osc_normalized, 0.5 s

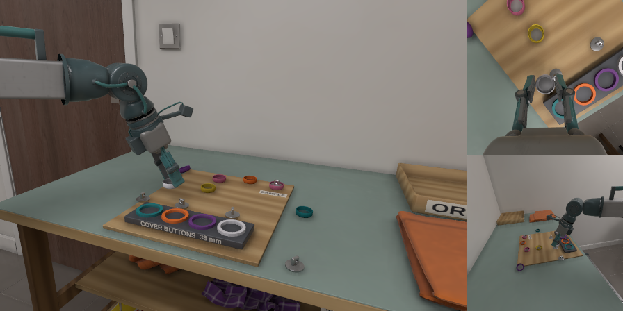R 428 563 75, 23 34 -91, 83 -56 0, 37. Camera 768 -1 320, -31 91 -28, 94 33 3

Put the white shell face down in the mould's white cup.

[0.620, -0.284, 0.027, -0.007, -0.003, -0.237, 0.31]
